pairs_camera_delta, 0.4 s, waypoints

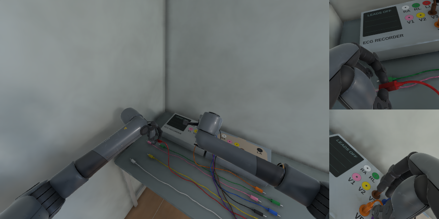R 184 109 712, -1 69 72, 33 -68 66, 23, tips 17 27 124, 25 66 125, 6 66 125, -13 41 66. L -36 166 706, 28 90 32, -30 40 -87, 0, tips 16 -34 107, 25 -57 109, 6 -45 64, -14 -43 56. Base. Camera 668, 0 -80 -61

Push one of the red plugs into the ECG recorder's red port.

R: position x=-16 y=-16 z=-43 rotation rx=+9.9 ry=-9.1 rz=+8.8 grip=-1 thumb thumb_x=+0 thumb_y=+0 thumb_z=+0 index index_x=+0 index_y=+0 index_z=+0 middle middle_x=+0 middle_y=+0 middle_z=+0 ring ring_x=+0 ring_y=+0 ring_z=+0 | L: position x=+62 y=-22 z=-14 rotation rx=-10.8 ry=+8.8 rz=-7.4 grip=-1 thumb thumb_x=+2 thumb_y=-8 thumb_z=-4 index index_x=-1 index_y=+10 index_z=-6 middle middle_x=+0 middle_y=+0 middle_z=+0 ring ring_x=+0 ring_y=+0 ring_z=+0 | base forward=+0 left=+0 turn_left=+0.0
